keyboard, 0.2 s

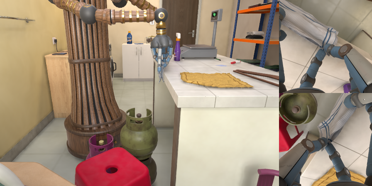R 141 200 1179, 7 100 6, 97 -5 -25, 0, tips 0 -6 180, 116 0 177, -1 13 179, -116 0 177. L 164 199 1391, 7 100 0, -96 6 26, 0, tips 0 9 179, 116 0 177, 1 -10 179, -116 0 177. Camera 1072, 0 31 95, 100 0 0

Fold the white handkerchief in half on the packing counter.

R> d31 f2 l5 L> d31 f2 l5
